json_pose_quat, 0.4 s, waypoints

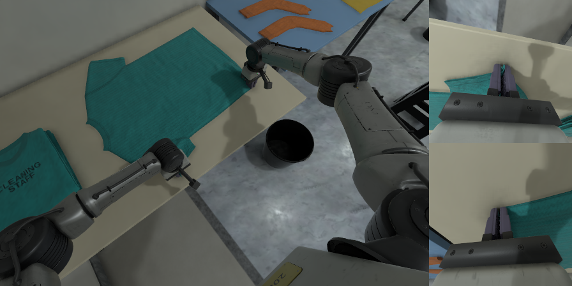R 583 -523 15, 1 0 -100, 0 100 0, 4. L 442 -46 14, 1 -1 -100, 0 100 -1, 5. Base. Head -37 66. Camera 208 -36 704, 32 -24 -92, -60 -80 0
{"right": {"position": [0.583, -0.523, 0.015], "rotation": [0.003, 0.002, 1.000, 0.002], "gripper": 0.004}, "left": {"position": [0.442, -0.046, 0.014], "rotation": [0.003, 0.001, 1.000, -0.004], "gripper": 0.005}, "base": [0.000, 0.000, 0.000], "head": [-0.648, 1.157]}

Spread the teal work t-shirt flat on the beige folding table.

{"right": {"position": [0.566, -0.504, 0.020], "rotation": [0.000, 0.000, 1.000, 0.000], "gripper": 0.000}, "left": {"position": [0.427, -0.042, 0.024], "rotation": [0.000, 0.000, 1.000, 0.000], "gripper": 0.007}}
